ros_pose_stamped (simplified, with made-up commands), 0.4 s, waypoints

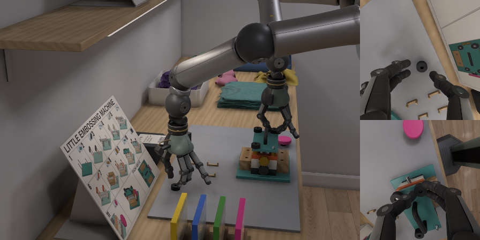R 362 -59 131, -1 0 -100, -96 27 1, 17, tips 0 -16 143, 23 13 145, 0 19 146, -23 84 143. L 636 197 51, 1 1 -100, 85 -53 0, 40, tips 0 29 145, 23 -28 147, 0 -28 147, -23 -103 129. Base. Camera 337 1568 765, 19 -92 -35, -98 -21 -1
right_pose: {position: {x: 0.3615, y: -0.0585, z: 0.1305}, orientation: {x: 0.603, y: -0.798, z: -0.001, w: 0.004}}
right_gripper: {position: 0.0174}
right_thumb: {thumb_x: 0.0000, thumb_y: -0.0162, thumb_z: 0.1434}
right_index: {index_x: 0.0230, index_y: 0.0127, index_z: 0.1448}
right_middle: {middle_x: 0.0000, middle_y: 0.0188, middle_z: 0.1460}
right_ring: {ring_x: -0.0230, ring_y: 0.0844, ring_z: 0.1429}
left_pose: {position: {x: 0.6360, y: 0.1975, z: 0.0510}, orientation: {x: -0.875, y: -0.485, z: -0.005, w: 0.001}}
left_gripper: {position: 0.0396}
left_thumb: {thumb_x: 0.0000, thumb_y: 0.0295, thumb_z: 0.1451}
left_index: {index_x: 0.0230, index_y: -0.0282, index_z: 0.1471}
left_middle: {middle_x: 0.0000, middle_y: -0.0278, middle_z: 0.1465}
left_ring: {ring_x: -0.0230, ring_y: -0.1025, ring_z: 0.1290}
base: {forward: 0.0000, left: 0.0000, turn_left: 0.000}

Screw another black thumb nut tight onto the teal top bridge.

right_pose: {position: {x: 0.3619, y: -0.0588, z: 0.1313}, orientation: {x: 0.547, y: -0.837, z: 0.000, w: 0.002}}
right_gripper: {position: 0.0018}
right_thumb: {thumb_x: 0.0000, thumb_y: 0.0083, thumb_z: 0.1314}
right_index: {index_x: 0.0230, index_y: -0.0035, index_z: 0.1377}
right_middle: {middle_x: 0.0000, middle_y: -0.0052, middle_z: 0.1360}
right_ring: {ring_x: -0.0230, ring_y: 0.0888, ring_z: 0.1404}
left_pose: {position: {x: 0.6359, y: 0.1970, z: 0.0513}, orientation: {x: -0.875, y: -0.485, z: -0.006, w: 0.001}}
left_gripper: {position: 0.0393}
left_thumb: {thumb_x: 0.0000, thumb_y: 0.0294, thumb_z: 0.1450}
left_index: {index_x: 0.0230, index_y: -0.0279, index_z: 0.1470}
left_middle: {middle_x: 0.0000, middle_y: -0.0276, middle_z: 0.1465}
left_ring: {ring_x: -0.0230, ring_y: -0.1020, ring_z: 0.1293}
base: {forward: 0.0005, left: 0.0008, turn_left: 0.000}
